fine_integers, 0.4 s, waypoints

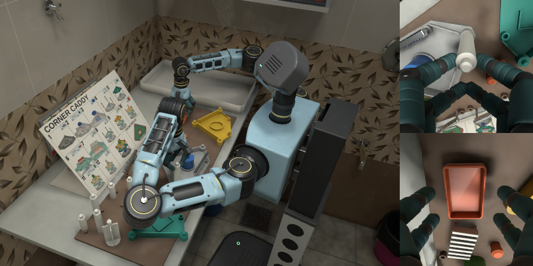R 534 -167 62, 0 0 -100, -97 -25 0, 67, tips 19 -42 131, 19 42 131, -19 42 131, -19 -42 131. L 326 189 136, 1 -2 -100, 34 94 -1, 15, tips 19 15 130, 19 -15 130, -19 -5 127, -19 5 127. Base. Camera -134 835 904, 38 -68 -63, -85 -52 4
53397,-16712,6241,24786,-19288,-38,6746,1857,-4178,13080,1857,4188,13095,-1857,4167,13099,-1857,-4185,13097,32556,18900,13645,5377,30846,-220,1455,1857,1530,12978,1857,-1545,13041,-1857,-511,12666,-1857,499,12678,0,0,0

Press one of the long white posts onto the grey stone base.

53412,-16683,6240,24737,-19356,-50,6803,1853,-4214,13056,1857,4222,13095,-1857,4203,13086,-1857,-4222,13097,32561,18890,13214,5368,30844,-212,0,1857,-592,11950,1857,1841,10950,-1857,1658,11275,-1857,-1674,11286,-8,-40,-3
